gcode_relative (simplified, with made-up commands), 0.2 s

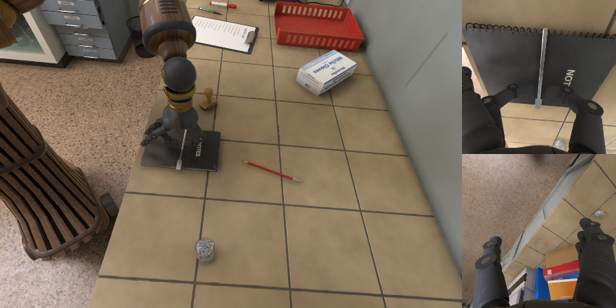R 662 22 373, 0 0 -100, 0 100 0, 126, tips 0 -75 145, 23 74 147, 0 74 147, -23 74 147. L 452 494 28, 5 -9 -99, 66 75 -4, 18, tips 0 20 129, 23 -102 129, 0 -16 131, -23 -102 129. Camera 879 290 636, -42 40 -81, 61 79 8

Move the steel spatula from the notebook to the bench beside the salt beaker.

T2 G91 G1 X-0.7 Y0.3 Z-2.5 A0.0 B0.0 C0.0 S18.9
